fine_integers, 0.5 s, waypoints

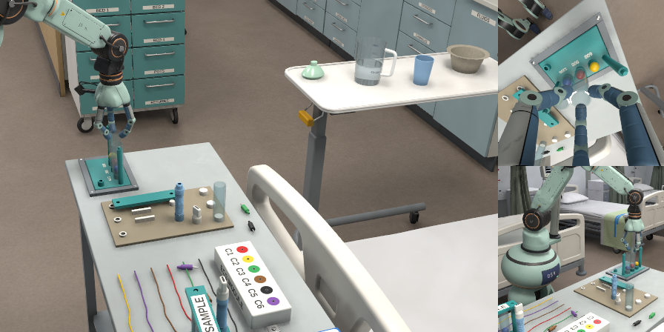R 463 153 133, 1 0 -100, 94 33 1, 26, tips 0 -22 146, 18 10 146, -18 10 146. Base. Camera -128 -1489 1018, 46 74 -49, 86 -51 5
46301,15307,13266,18072,25598,64,2607,0,-2166,14591,1786,1029,14595,-1809,1035,14597,0,0,0

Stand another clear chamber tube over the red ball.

46301,15307,11666,18021,25532,30,2812,0,-2388,14595,1991,1187,14585,-2036,1186,14601,-11,-27,0
